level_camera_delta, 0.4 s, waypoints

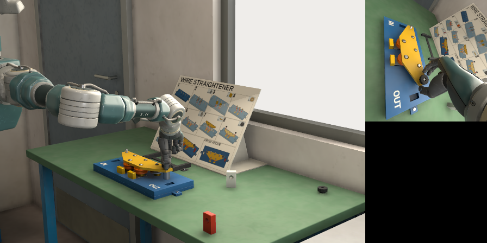R -60 523 1629, 0 100 0, -1 0 100, 38, tips 15 20 124, 24 73 126, 6 74 125, -10 41 66, -21 39 60. Base. Camera 602, 0 23 97, 100 2 0

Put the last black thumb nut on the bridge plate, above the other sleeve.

R500478500t499499500i500500500r500500500l500500500 B500500500
